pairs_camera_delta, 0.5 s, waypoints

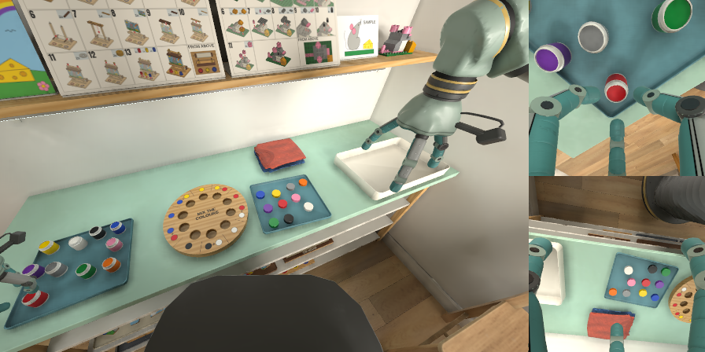R 301 -30 415, 0 72 69, -100 1 -1, 142, tips 0 -82 147, 71 41 147, -71 41 147. L -610 287 453, 0 72 69, 98 -15 16, 42, tips 0 29 147, 25 -15 147, -25 -14 147. Base. Camera 1380, 0 -72 -69

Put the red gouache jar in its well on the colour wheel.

R: position x=+0 y=+0 z=+0 | L: position x=-2 y=+32 z=+29 grip=+1 thumb thumb_x=+0 thumb_y=+0 thumb_z=+0 index index_x=+0 index_y=+1 index_z=+0 middle middle_x=+0 middle_y=+0 middle_z=+0 | base forward=+0 left=+0 turn_left=+0.0
